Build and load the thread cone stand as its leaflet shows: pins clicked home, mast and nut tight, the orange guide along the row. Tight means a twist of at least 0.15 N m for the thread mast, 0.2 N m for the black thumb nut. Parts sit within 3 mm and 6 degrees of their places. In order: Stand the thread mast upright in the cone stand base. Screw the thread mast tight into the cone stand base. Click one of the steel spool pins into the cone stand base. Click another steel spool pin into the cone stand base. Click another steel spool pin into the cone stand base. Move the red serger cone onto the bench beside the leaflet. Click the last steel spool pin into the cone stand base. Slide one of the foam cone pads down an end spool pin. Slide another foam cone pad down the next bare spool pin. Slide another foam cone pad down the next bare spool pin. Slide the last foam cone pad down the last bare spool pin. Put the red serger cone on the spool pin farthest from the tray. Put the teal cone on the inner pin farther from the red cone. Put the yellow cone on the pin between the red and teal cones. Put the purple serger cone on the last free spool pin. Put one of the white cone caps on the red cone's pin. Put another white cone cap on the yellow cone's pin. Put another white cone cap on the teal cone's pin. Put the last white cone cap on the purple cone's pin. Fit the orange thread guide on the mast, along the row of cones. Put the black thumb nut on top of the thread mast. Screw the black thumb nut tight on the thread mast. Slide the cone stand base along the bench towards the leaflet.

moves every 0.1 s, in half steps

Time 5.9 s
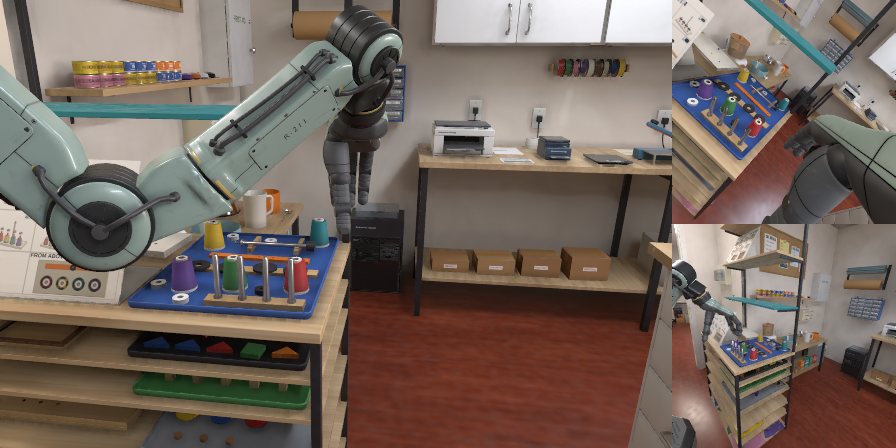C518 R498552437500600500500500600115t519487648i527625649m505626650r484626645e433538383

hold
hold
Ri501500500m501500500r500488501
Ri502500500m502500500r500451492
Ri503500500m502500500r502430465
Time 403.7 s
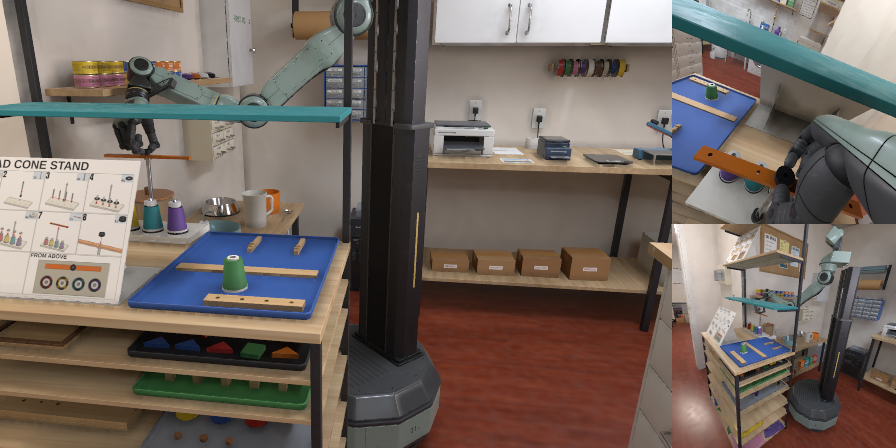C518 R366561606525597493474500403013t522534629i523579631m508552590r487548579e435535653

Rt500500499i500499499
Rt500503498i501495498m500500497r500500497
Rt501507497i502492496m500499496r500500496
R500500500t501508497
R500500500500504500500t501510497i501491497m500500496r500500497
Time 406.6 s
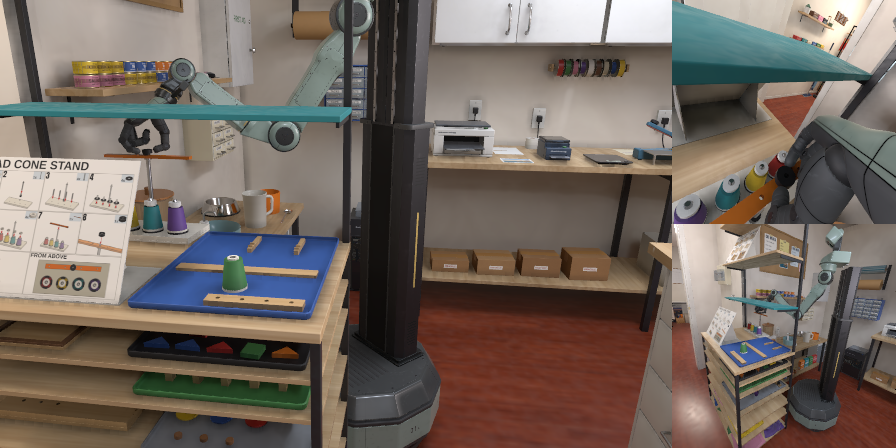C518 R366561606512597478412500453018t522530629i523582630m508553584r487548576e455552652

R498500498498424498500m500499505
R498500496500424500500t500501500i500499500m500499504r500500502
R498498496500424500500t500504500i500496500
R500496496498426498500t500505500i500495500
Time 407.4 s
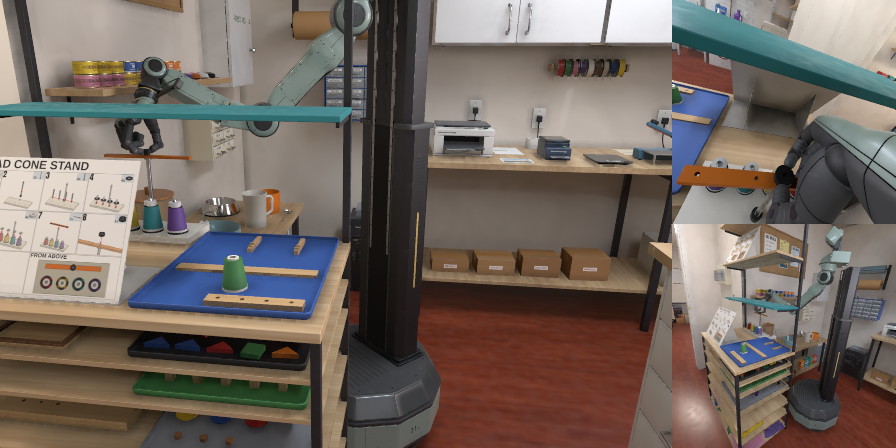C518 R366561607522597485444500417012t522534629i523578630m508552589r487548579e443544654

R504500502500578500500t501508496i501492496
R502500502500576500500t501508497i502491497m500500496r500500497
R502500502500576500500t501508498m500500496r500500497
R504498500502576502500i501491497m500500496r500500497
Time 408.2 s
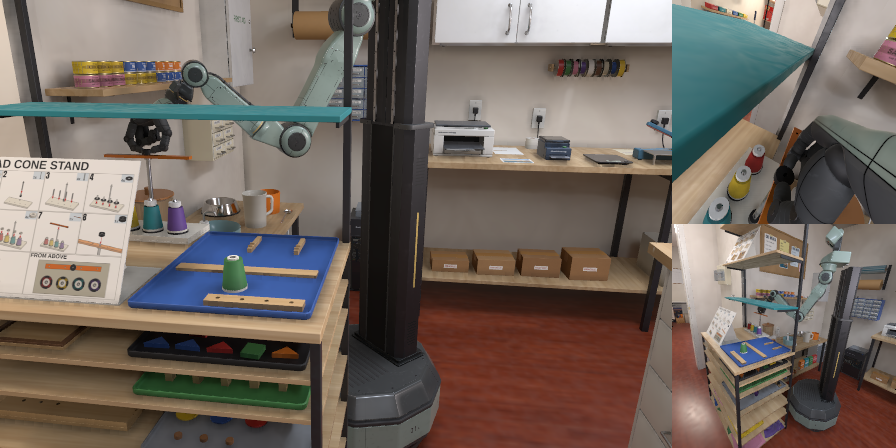C518 R366561607495596474402500521009t522536628i524576630m508551579r487549570e465556646

R502500498502578500500t500501500i500499500m500501500r500500499
R502500498502576500500t500500499i500499500m500500502r500499502
R500502498502536500500i501500500
R498502500502472500500t500499500i500501500
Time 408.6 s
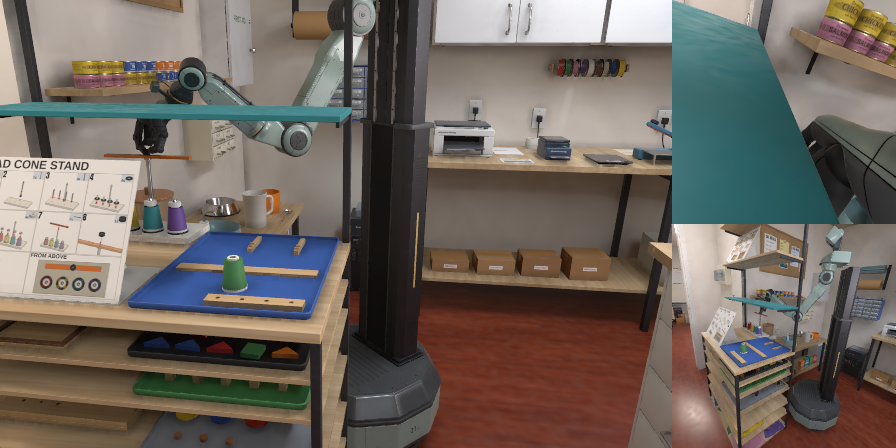C518 R366561606483596479422500563010t522535628i524577631m508552579r487549571e464554638

R496500504502434498500i500501499
R496500502502424498500t500498500i500501499
R496502500500422500500t499495501i499504499
R496500500498422500500t499495501
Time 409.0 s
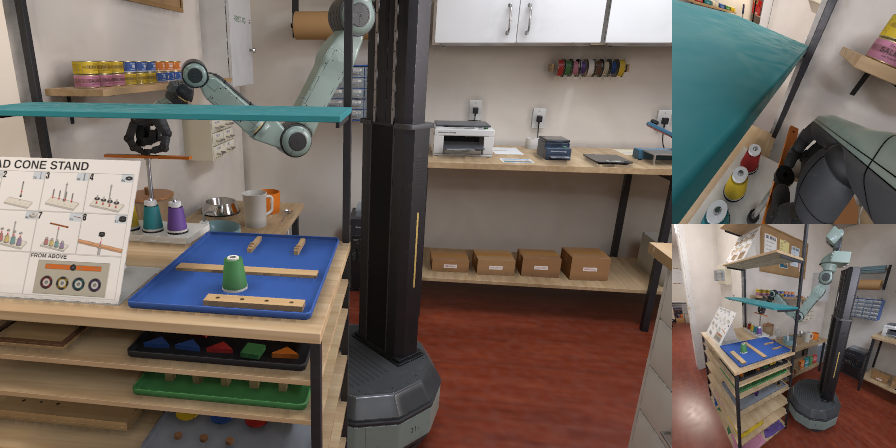C518 R366561607497597475401500514014t522532628i523579630m508552579r487549571e464556646

R496500498498422500500t500497500i500504500m500500502r500500501
R496498498498422500500t500501499i500501500m500500506r500500504
R496498500498424500500m500500507r500500506
R496500498498424500500m500501506r500500506
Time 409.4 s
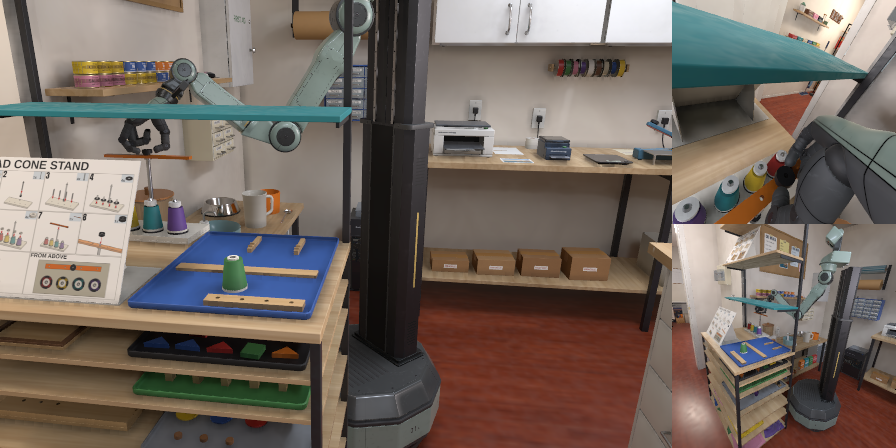C518 R366561606511597477410500456018t522530628i523582630m508552585r487548575e456553652

R496500496500422500500m500501504
R498498496500422498500r500500502
R498498498498424498500m500500502
R498498498498424500500r500500501
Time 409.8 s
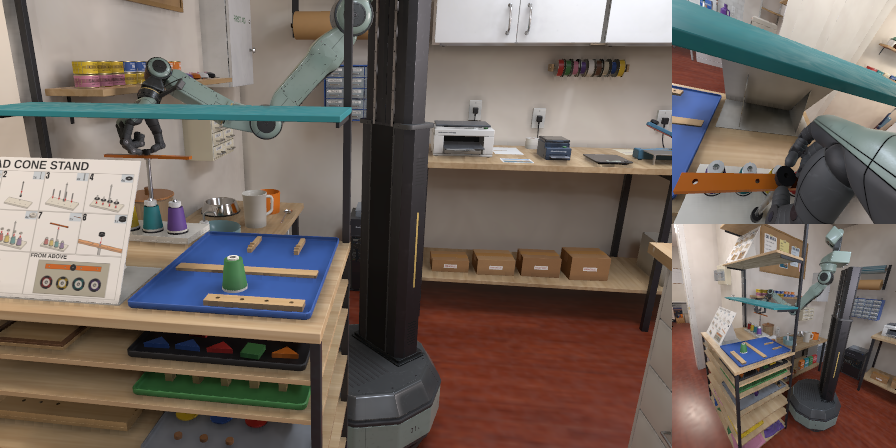C518 R366562606522597487450500414017t522531628i523582630m508552589r487548579e442542654

R500498498500442500500
R500498498500474498500
hold
hold
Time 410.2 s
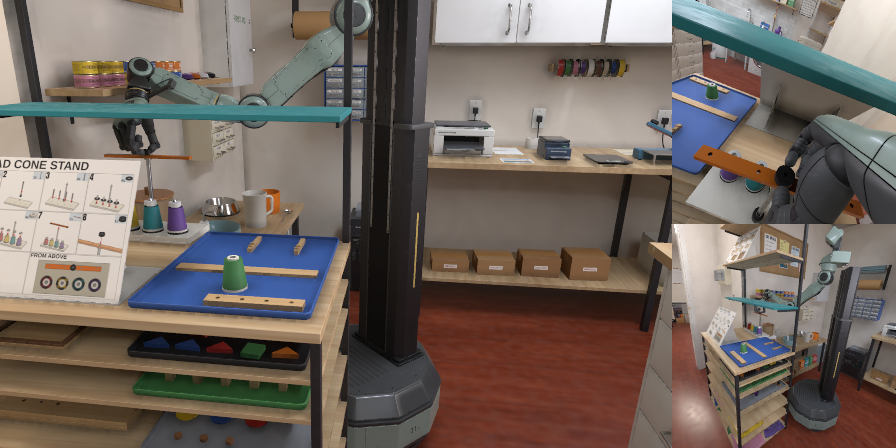C518 R366561606525596493474500403017t522531628i523582630m508552590r487548580e435535653

hold
Rt500503501i500497501
Rt500504501i500496501
Ri500495500
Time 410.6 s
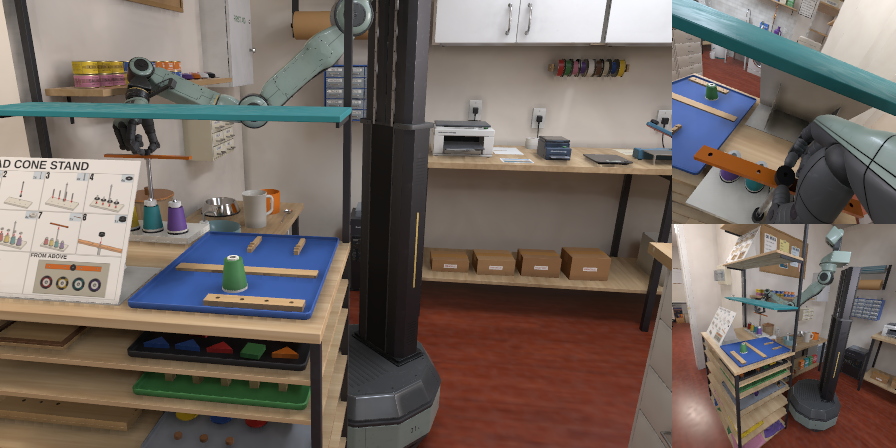C518 R366561606525596493474500404015t522532629i523580631m508552590r487548580e435535653

R502498500t500499499i500499499
Rt501501498i501498498m500500499r500500499
Rt501505497i501494497m500500496r500500496
Rt501509497i501491496
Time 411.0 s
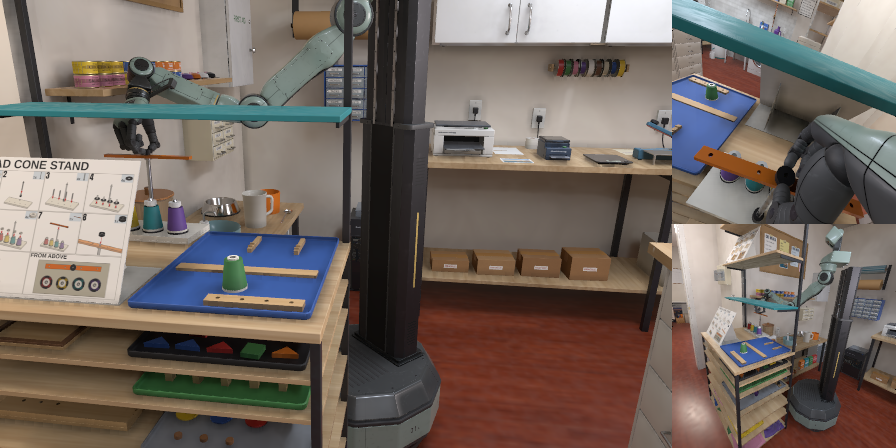C518 R366561606525596493474500404012t522534628i524578630m508552588r487548578e435535653

Ri501492497m500500496r500500496
R500498500500516502500t501509498i502491497m500500496r500500497
R500498502500546502500t501509497m500500496r500500497
R502500504500568500500m500500496r500500497
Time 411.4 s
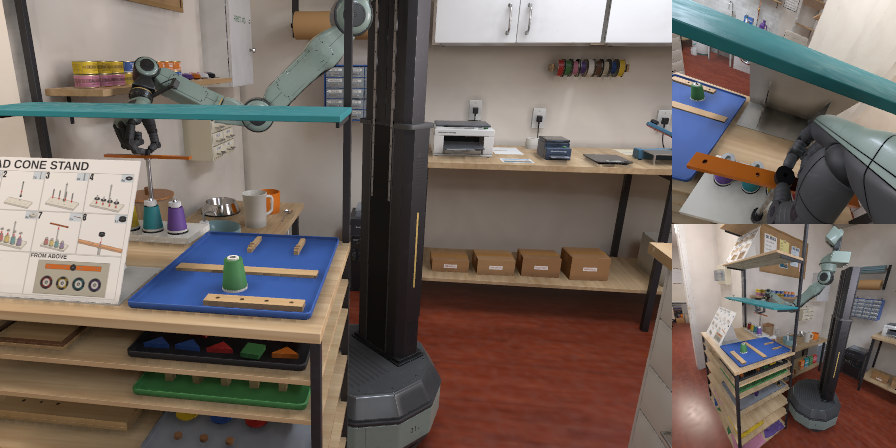C518 R366561606524597491464500407010t522535628i524576630m508552583r487548574e439540653

R502500504500574500500t501508497i501492497m500500496r500501497
R502500502500576500500t501506498i500493497m500500496r500501497
R502500502500576500500t501505498i500494497m500500497r500501497
R502500502500576500500t501504499i500495498m500501497
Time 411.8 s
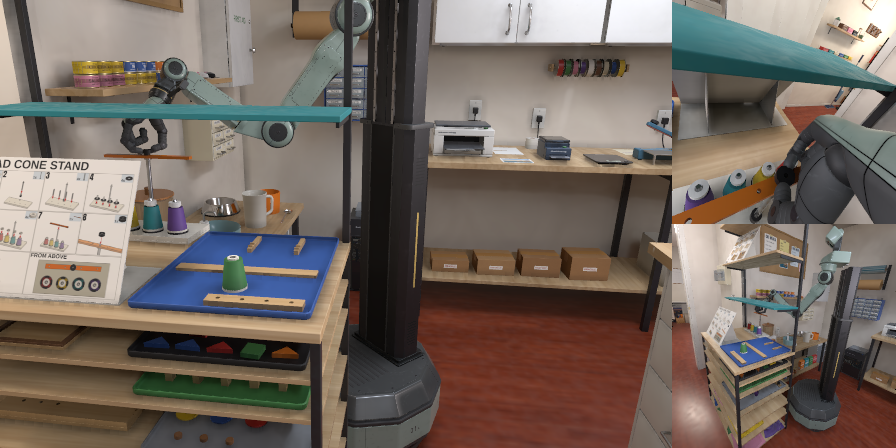C518 R366561606514597478415500448010t521535628i523576630m508553578r487550570e454551653

R504500502500576500500t502503499i501496498r500501498
R504500502502574500500m500501499r500502499
R502500500502576500500t501502499i501497498
R502500500502576500500m500500501r500500501
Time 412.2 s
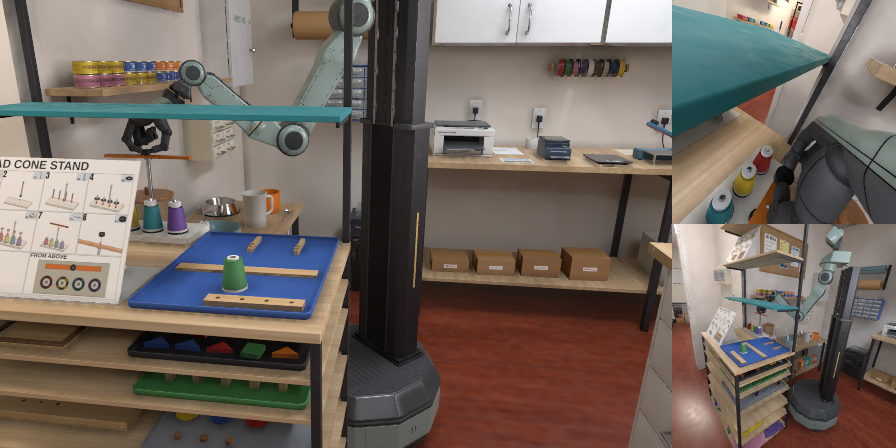C518 R366561607499596473400500505011t522535628i524577630m508554576r487551568e463556648

R504500498502576500500i500497499m500500502
R502502498502576500500t500501500i500498500m500500501
R502502496502576500500t501500500i500500501m500500499r500501499
R502500498502546500500t500499500i500501500
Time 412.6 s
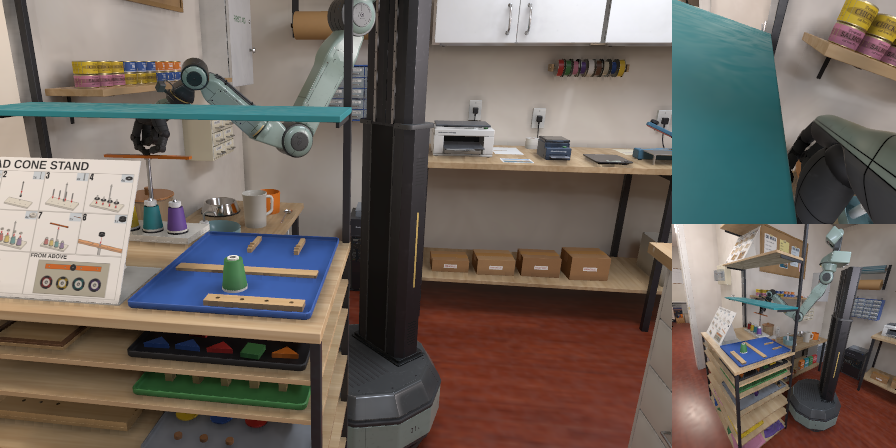C518 R366561607484596478420500559011t522535629i524577631m508554577r487551568e465555639

R498502498504484498500
R496504502504440498500t500499500i500501499
R496502504500424498500t500498500i500502500
R496500502500422498500t500496500i500504500
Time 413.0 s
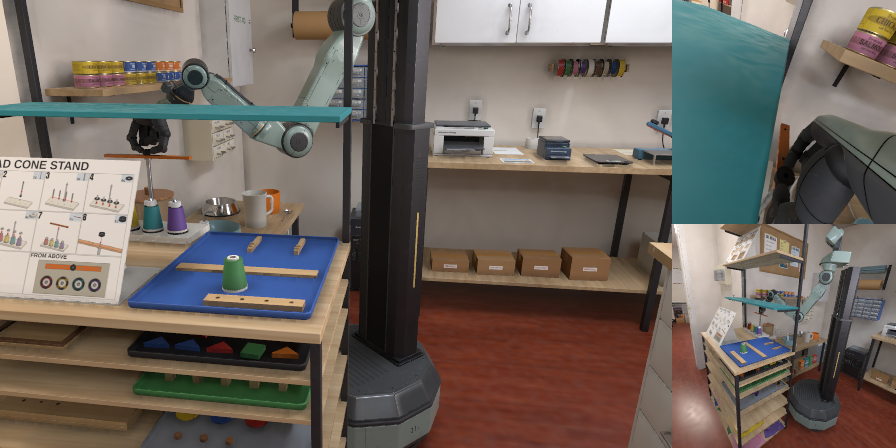C518 R366561607492597476405500531014t522533629i524579630m508554576r487552568e465556644

R496500500500422500500t500496500
R496500498498422500500t500498500m500499503r500498503
R496500498498422500500i499501500m500500507r500498506
R496500498498422500500t500501500m500500507r500499506
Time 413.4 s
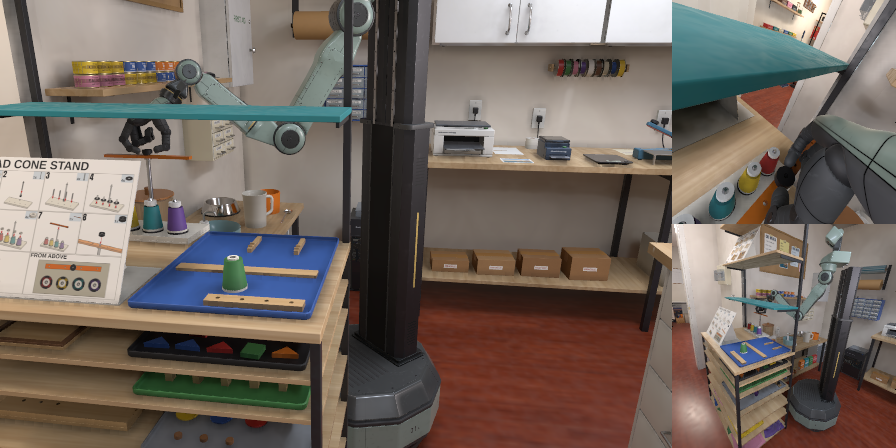C518 R366561606507597476404500473019t522530629i523582630m508553579r487550571e459554651

R498500498498422498500m500500507r500499507
R498500498500422498500m500499506r500499506
R496500498500422500500m500499505
R498498498498422500500t500503500i500497500m500500504r500499502
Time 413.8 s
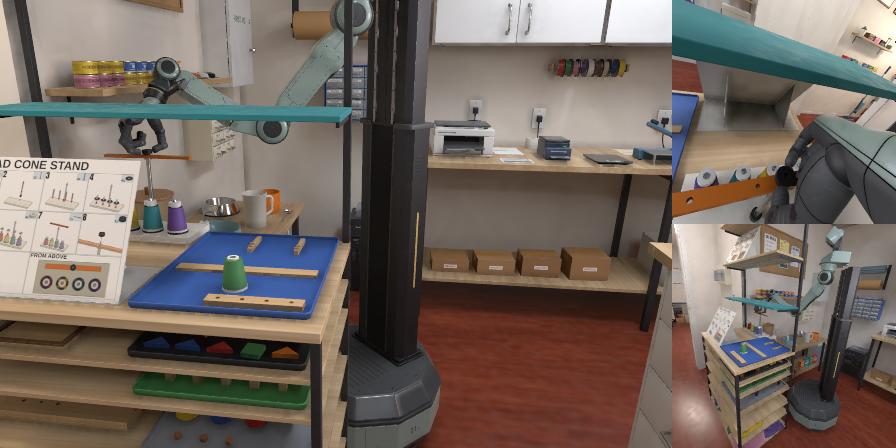C518 R366562606519597484435501424018t522530629i523582630m508552588r487549579e446546654

R500498498498424498500t500505500i501495500
R500498498498448498500r500500501
R500498500500508500500i500497500
R502498502500556500500t500500499i500498499m500500499
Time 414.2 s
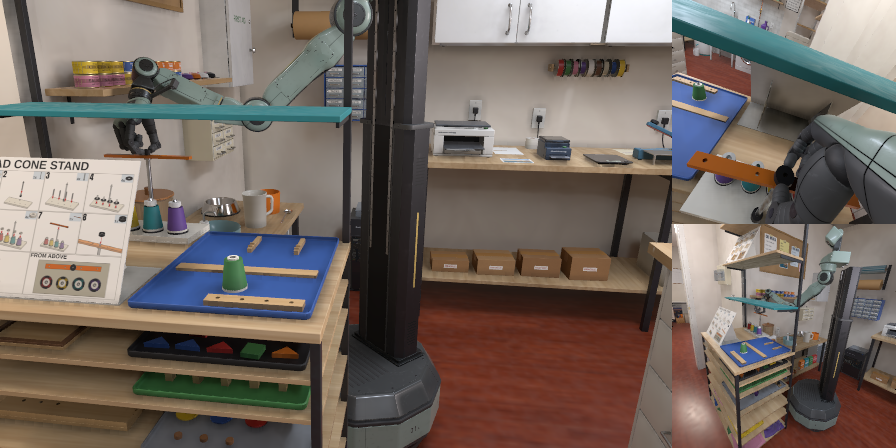C518 R365561606524597491465500406013t522534629i524578631m508552590r487548580e439539653

R504498502498574500500t501504497i501495497m500500496r500500497
R504500502500576500500t501508496i502492496
R504500502500576500500m500500496r500500496
R504500502500578500500t501508498i501490497m500500496r500500496
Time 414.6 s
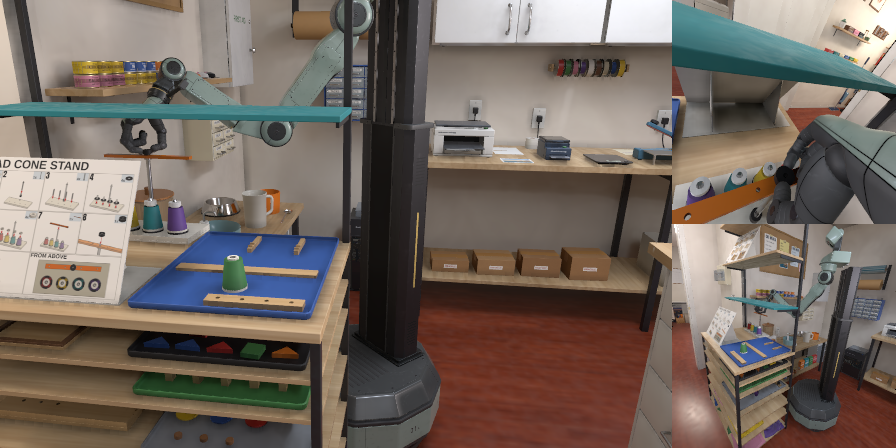C518 R366561606515596478417500445010t522536627i524576630m508553586r487549577e453551653

R504500502500578500500m500500496
R504500500502576500500t501507498i501491497m500500496r500500497
R504502500502576500500t500506498i501493497m500500496r500501497
R504502500502576502500t500504499i501495498m500500496r500501497
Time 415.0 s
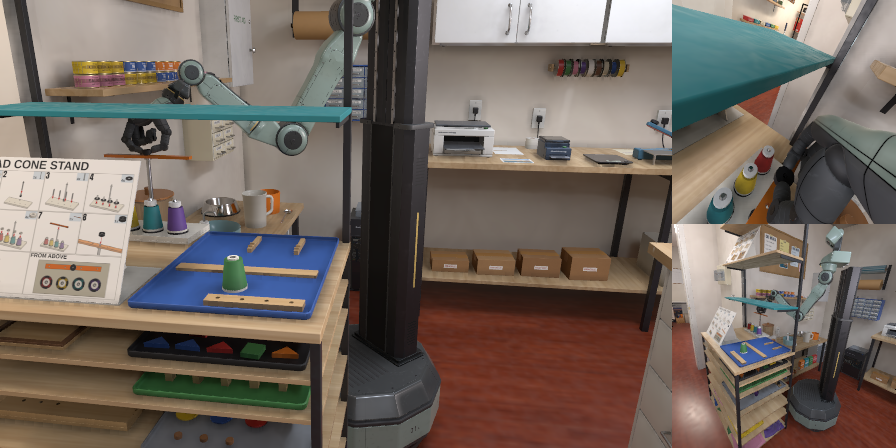C518 R366561607500596474400501501010t522536628i524576630m508553580r487549572e463556648

R504502500502578500500t500502499i500496498m500500497r500501497
R504502498500578500500t500501500i500498499
R502502498502576500500i500499500m500500501r500500501
R502500498502558500500t500499500i500500499m500500502r500499502
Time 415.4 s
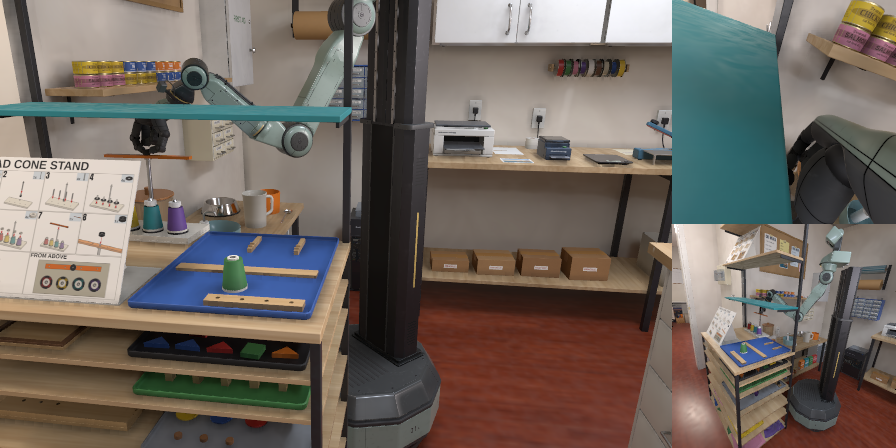C518 R366561607487596477414500550010t522536628i523576631m508553578r487550569e465555640

R500500500502500500500i500501500
R496502502502446498500t500499500
R496500504500426500500t500498500i500501500
R496498502500422500500t500496500i500504500
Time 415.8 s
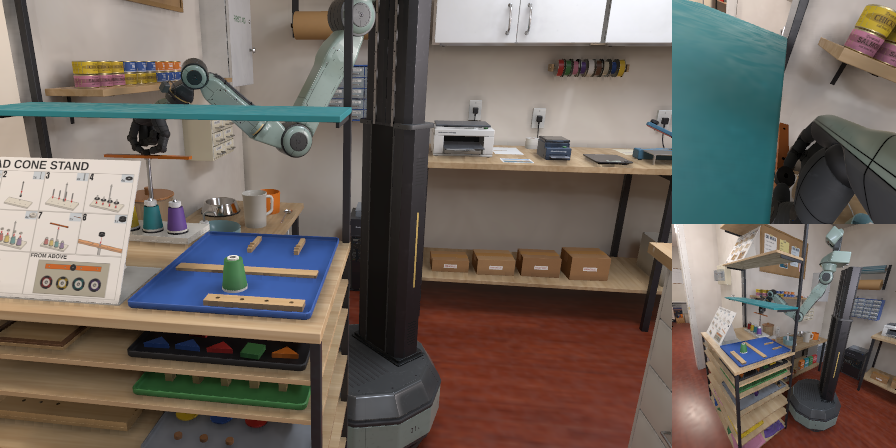C518 R366561606491597476406500534013t523534628i523578631m508553579r487549571e465556643

R496500500500422500500t500495500
R496500498498422500500t500497500m500500501r500500501
R496500498498422500500t499500500m500500505r500500504
R496498500498422500500t500501500m500500507r500500506
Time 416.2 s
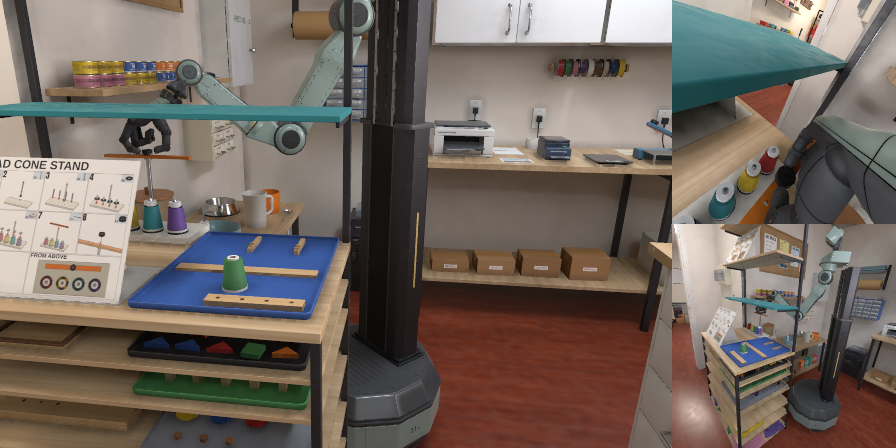C518 R366562606507597476403501476019t522530628i523582631m508553581r487549573e460554650

R496498500498422500500m500500507r500500506
R496498498498424500500
R498498496498424498500m500500503r500500502
R498498496498424498500
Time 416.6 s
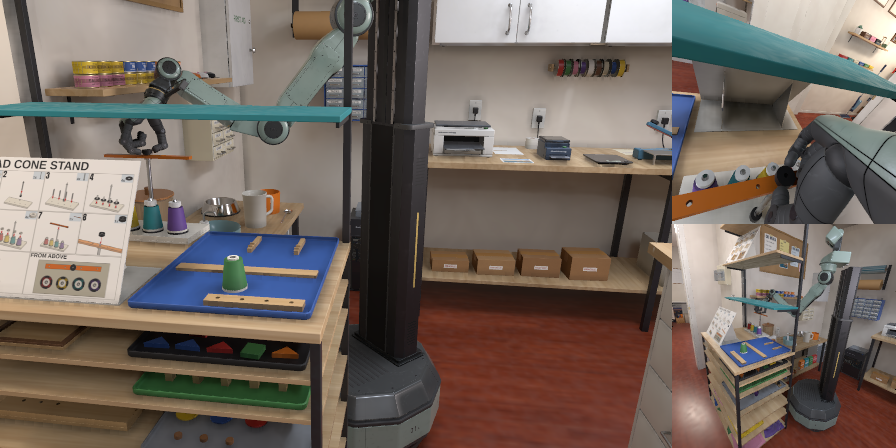C518 R366562606519597484433501425018t522530628i523582631m508552588r487549579e447546654

R498498498498424500500
R500498498498432500500
R500498498500462500500
hold
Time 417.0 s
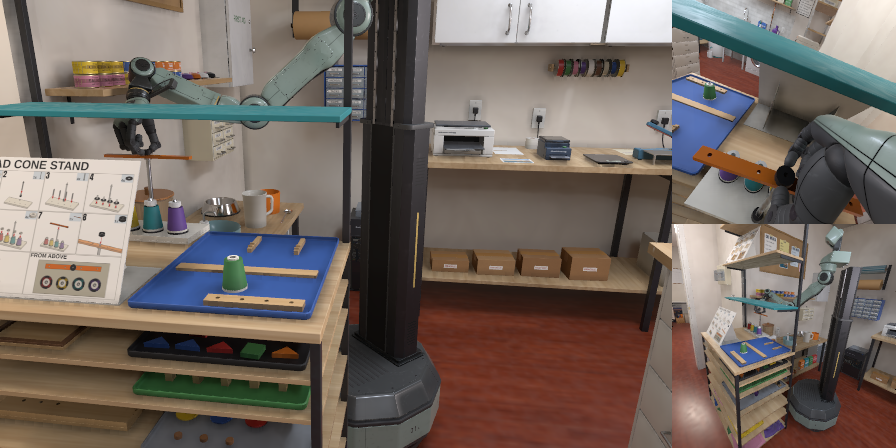C518 R366561606525597493474500404018t522530628i523582631m508552589r487549579e435536653

hold
hold
Rt500502501i500498500
Rt500505501i500495500
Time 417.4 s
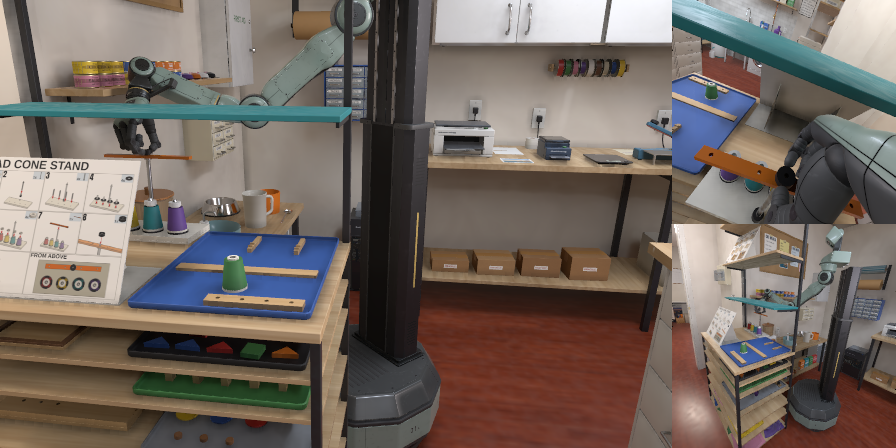C518 R366561606525597493474500404018t522530628i523582631m508552589r487549579e435535653

hold
hold
Rt500500499i500498499
Rt500504497i501494497m500500497r500500497
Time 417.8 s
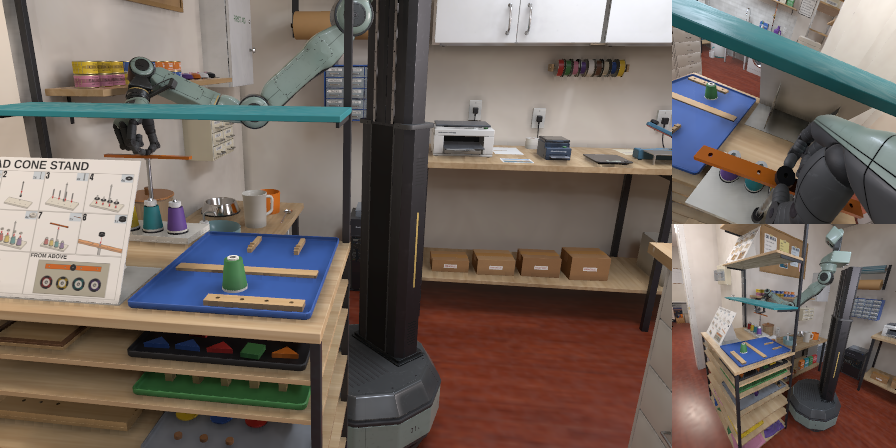C518 R366561606525597493473500404013t522534629i523578631m508552589r487549579e435535653

Rt501508496i502491496m500499496
Ri502491496r500500496
R500498500500506500500t501510497i502490496m500500496r500500497
R500498502500534500500t501509497i501491497m500500496r500500497
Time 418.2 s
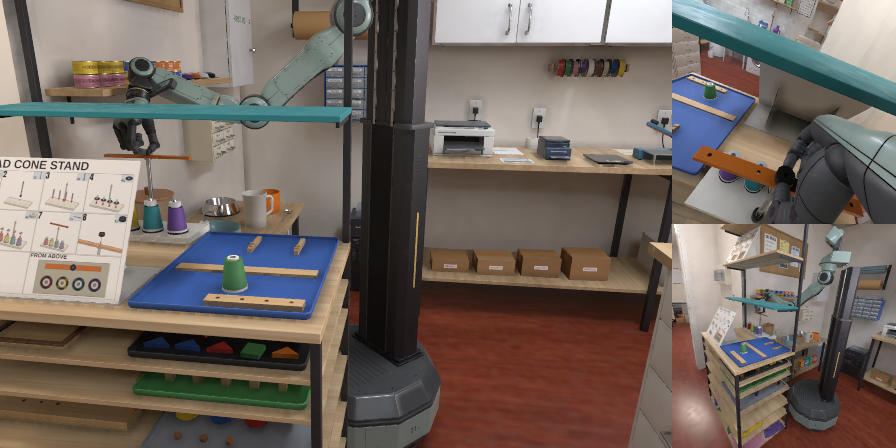C518 R366562606525597493472500404010t522535628i524576630m508552585r487549575e436536653

R502498504500560500500t501508497i501492497m500500496r500500497
R502498504500572500500t501506498i501494498m500500496r500501497
R502500502500576500500t501505498i501495498m500500496r500501497
R502500502500576500500t501503499i500496498m500500496r500501497
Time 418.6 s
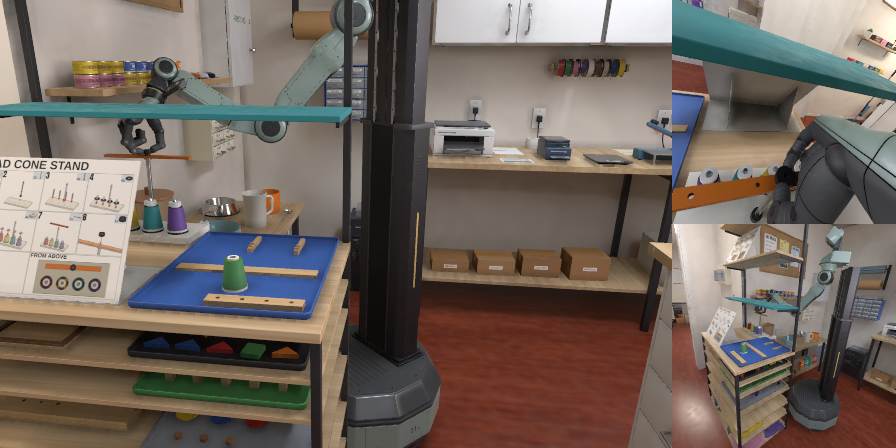C518 R366561606520597483433501426010t522535629i524576631m508552580r487549571e449548654

R502500502500576500500t501502499i500497499m500501498
R504500502500576502500t501501499i500498499m500501500r500501499
R504500502502576502500m500501503r500500502
R502500500502576500500m500500504r500500503
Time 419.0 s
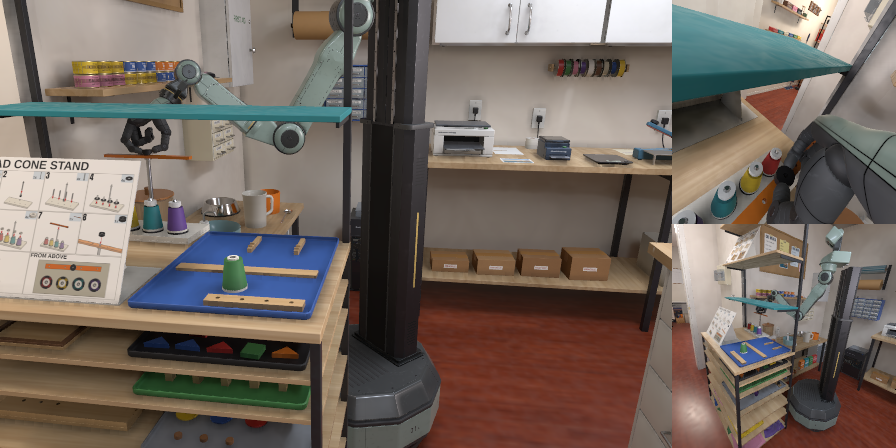C518 R366561607504596474401500484011t522535629i523577631m508553578r487550569e461555650

R502500500502576500500m500500504r500499504
R504500500502576500500
R504500498502576500500t500501500r500500501
R502500496502576498500t500501500i500499500m500500499r500500499
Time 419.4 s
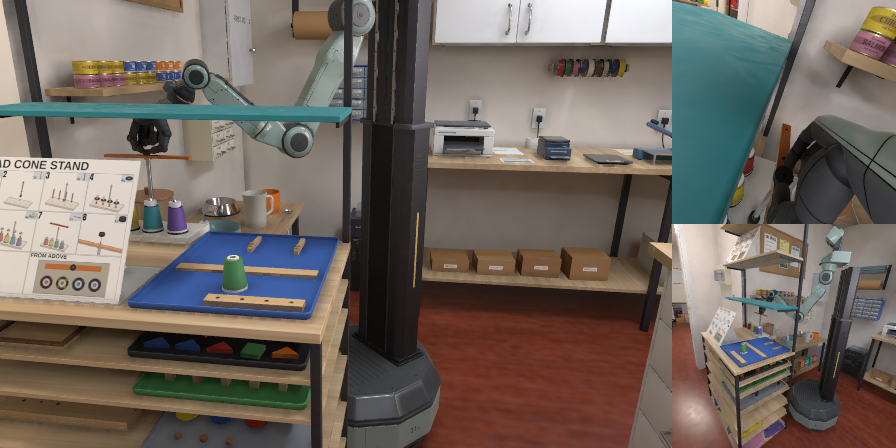C518 R366561607489596476409500542011t522535629i523576631m508553582r487550573e466556643

R502500496502566498500t500499500i500501500
R500500498502510500500r500500499
R496502500504452500500t501499500i500501500
R496502504502428498500t501498500i500501500
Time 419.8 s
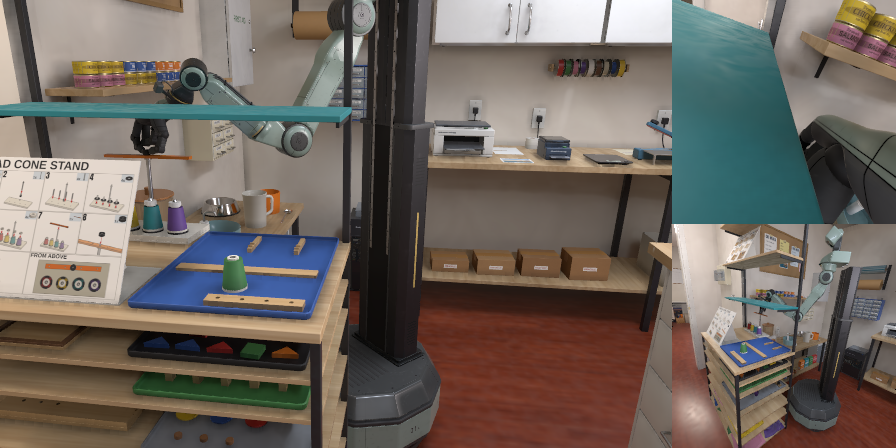C518 R366561606487597478414499550013t522534629i523578631m508553581r487550572e465555641

R496500502500422498500t500496500i500503500
R496502500500422500500t499496500i499503500
R496502498500422500500i499503500m500500501r500500501
R496500498500422500500t500501500m500500504r500499504
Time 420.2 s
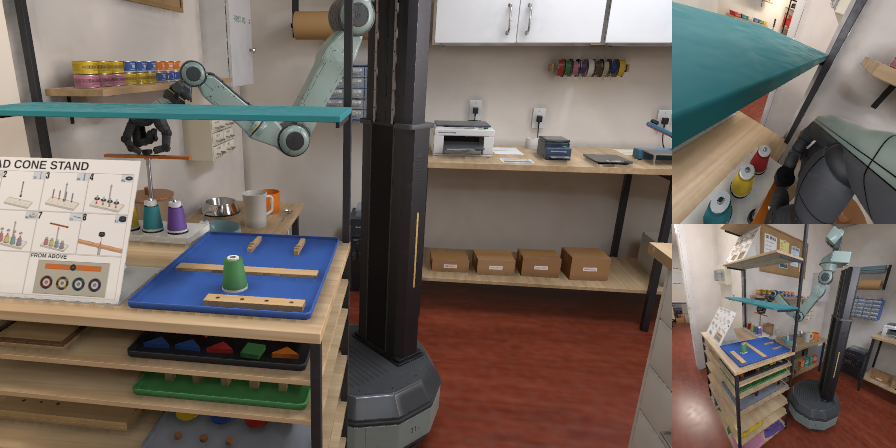C518 R366561606502597475400500494019t522529629i523581631m508553581r487550572e462556649

R496500500498422498500t500501500m500500506r500499505
R498500500498422498500m500500506r500499505
R498500498498420500500r500500504
R498500496498422500500m499500502
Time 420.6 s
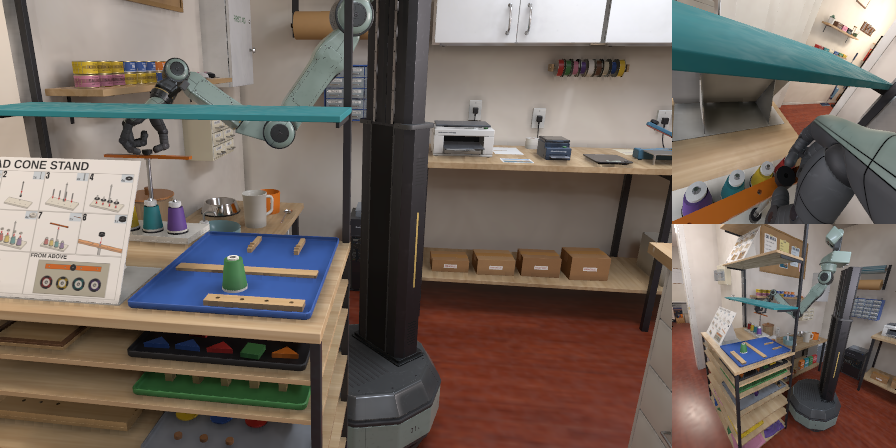C518 R366561606516597480421500439018t522530629i523582631m508553588r487548578e451550653

R498500496500422498500t500502500i500498500m499500502
R498500498500424498500t500505500i501495500m500500501
R498498498498432500500
R500498500498482500500
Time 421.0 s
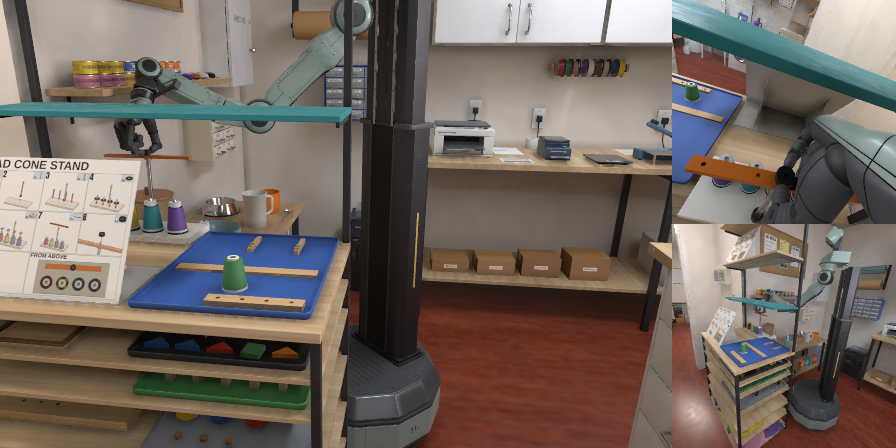C518 R366562606524597491466500406013t522533629i523578631m508553589r487549580e437538653

R500498502500542500500t500500499i500498499
R504498504500570500500t501504497i501495497m500500497r500500497
R506498502500576500500t501507497i501491496m500499496
R504500502500576500500t501508497i501491496m500500496r500500496
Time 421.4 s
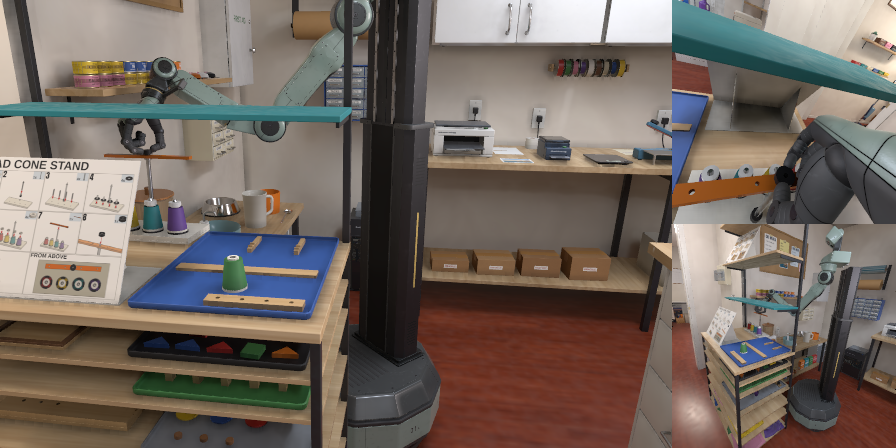C518 R366561606520597483435500424011t522535628i524577630m508553588r487549578e448547654

R502500502500576500500t501508498i502490496m500500496r500500497
R502500502500576500500t501507499i502491497m500500496r500500497
R504500502500578500500t500505499i501493497m500500496r500500497
R504500500502578500500t500503499i500495498m500500496r500500497
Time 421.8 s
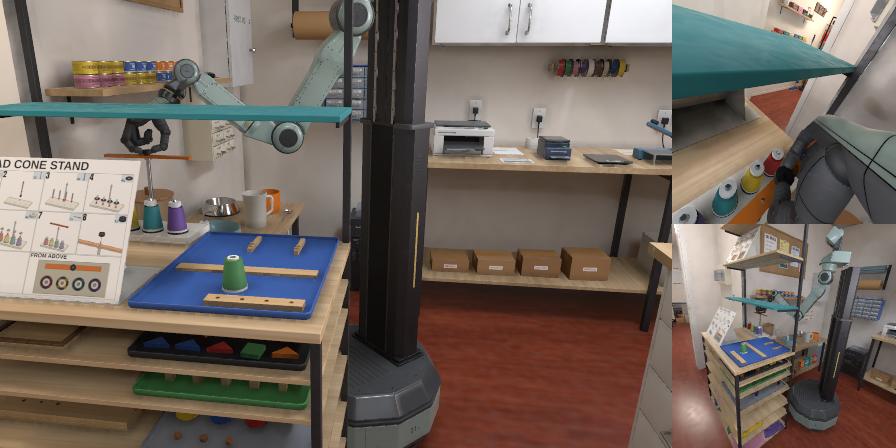C518 R366561607506596474402501480009t522536628i524576631m508552582r487549573e460555650

R504500500502576500500t500502499i500496498m500500496r500501497
R504500500502576502500t501501500i501497498m500501497r500501497
R504500500502578502500t501500500i500497499m500501499r500501499
R504502498502576500500t500501500i500499499m500500501r500500501
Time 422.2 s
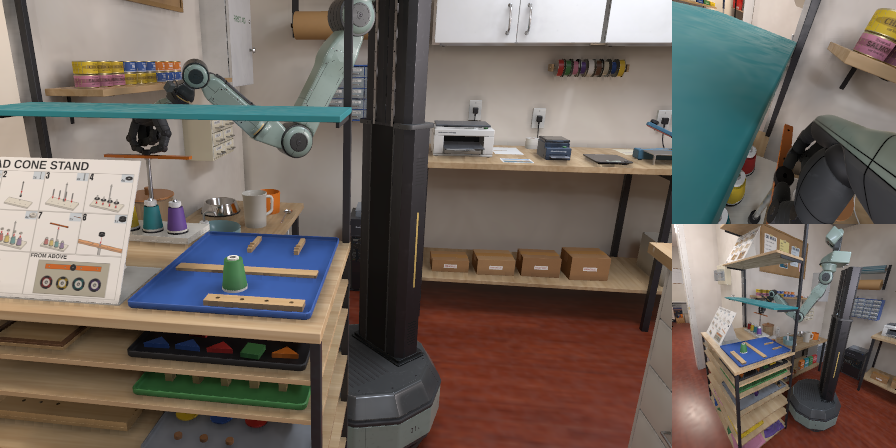C518 R366561607490596475408500539010t523535628i523576631m508553578r487550570e465556643

R502502498502572500500t499500500i500499500r500499502
R500500500502524500500i500500499r500499501
R498500500502462500500t500499500i500501500
R496502502502430498500t500498500
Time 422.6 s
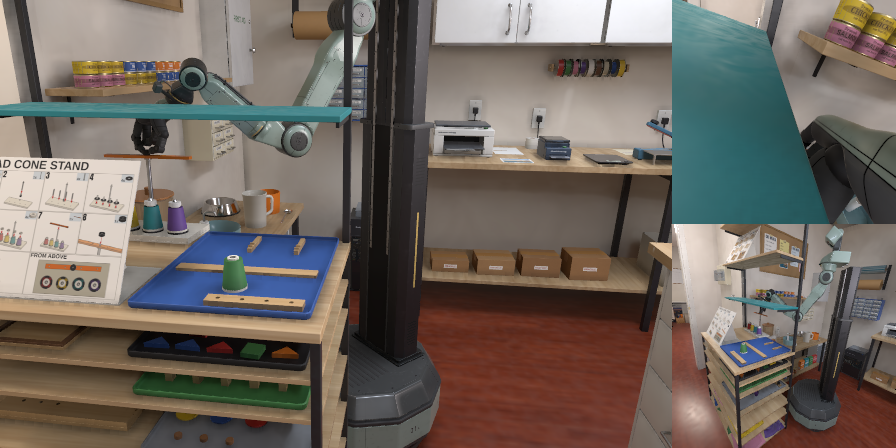C518 R366561606486597478415500552011t522535628i523578631m508553579r487549571e465555640

R496500502500424500500t500497500i500502500
R496500500500424500500t499494501i499504500
R496500498500422500500i499505499
R496500498498422500500t500498500m500500503r500500502
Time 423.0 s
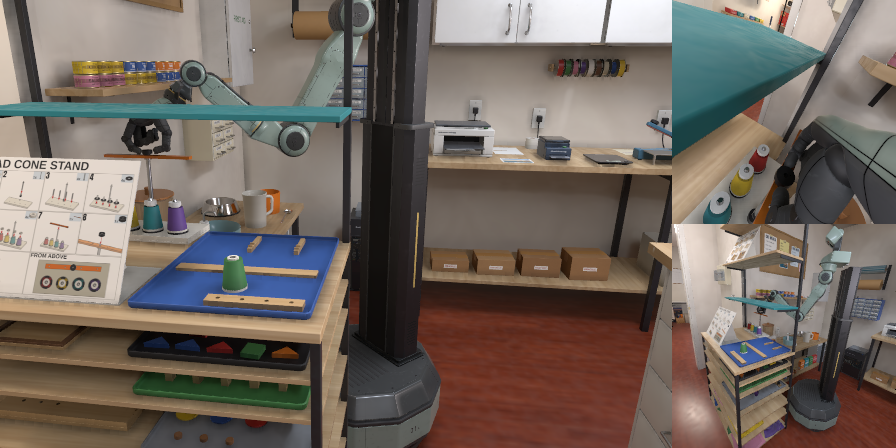C518 R366561606501597475400500496019t522529629i523582631m508553579r487549571e463556648

R496500500498422500500t501502499i500501499m500499506r500499505
R496498500498422498500m500500507r500499506
R496498498498424498500t500501500i500499500m500500506r500500505
R496498496498424500500m500500504r500500503
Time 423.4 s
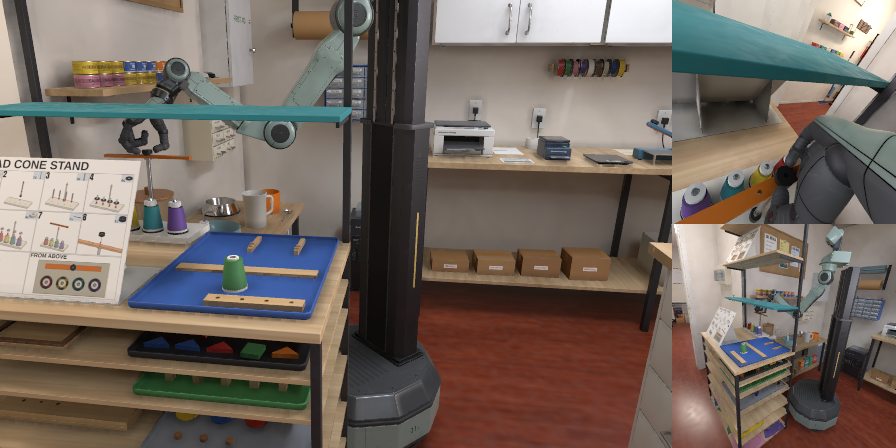C518 R366561606514597479415501447018t522531628i523583630m508552586r487548577e452550653

R498500496498422500500m500500503r500500502
R498500496500424498500
R498498496500426498500
R500496498498448500500
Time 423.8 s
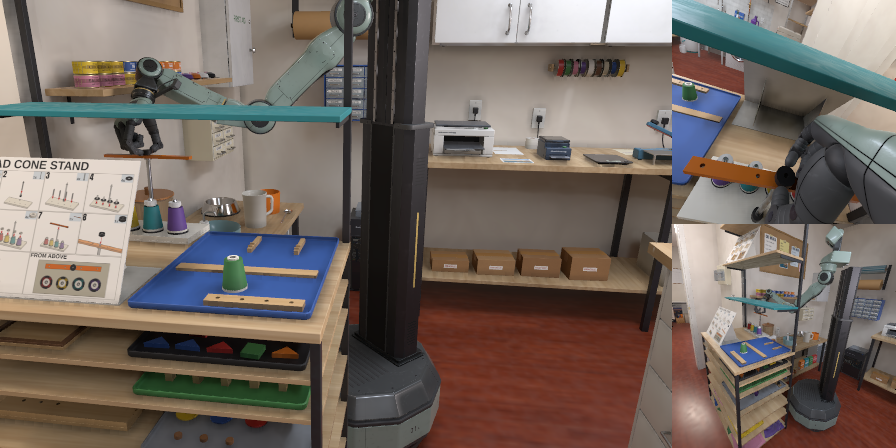C518 R366562606524597490459501409018t522530629i523582630m508552589r487548579e437538653

R500496498498480500500
R502498500
hold
Rt500501500
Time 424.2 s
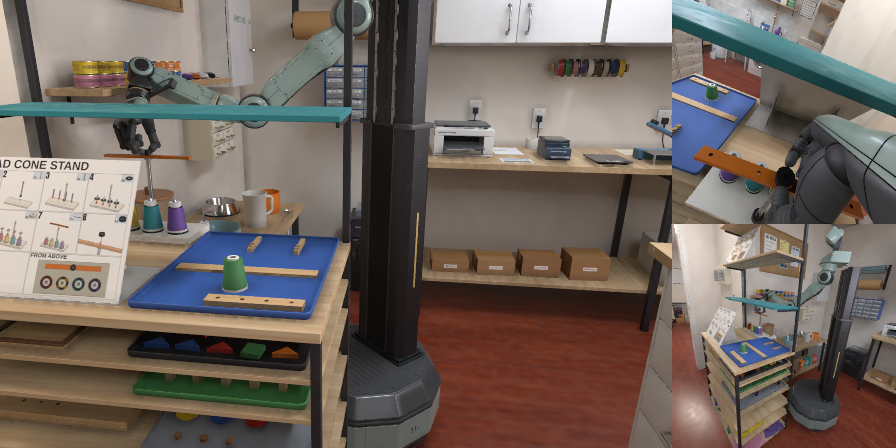C518 R366561606525597493474500403018t522530629i523582630m508552589r487548579e435535653

Rt500504500i500496500
R500502500t500505500i500495500
hold
Rt500499500i500499500
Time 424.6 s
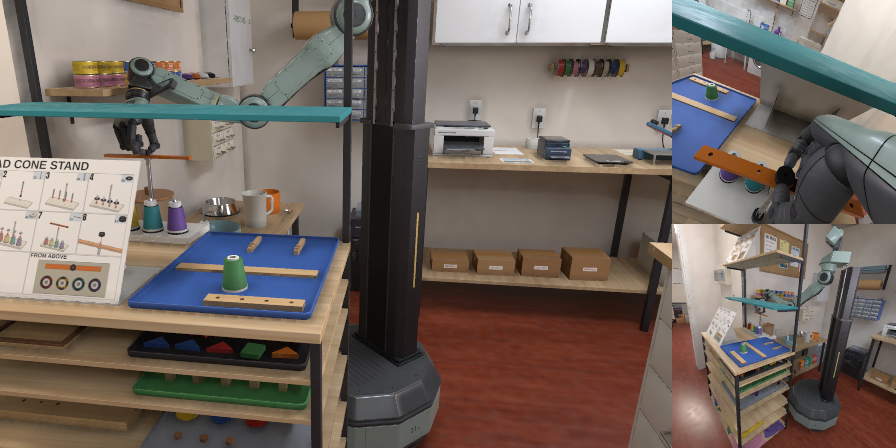C518 R366561606525597493474500403012t522534629i523578631m508552589r487548579e435535653

Rt501502498i501496498m500500498r500500498
Rt501506497i501493497m500499496r500500496
Rt501509496i502491496
Rm500500496r500500496
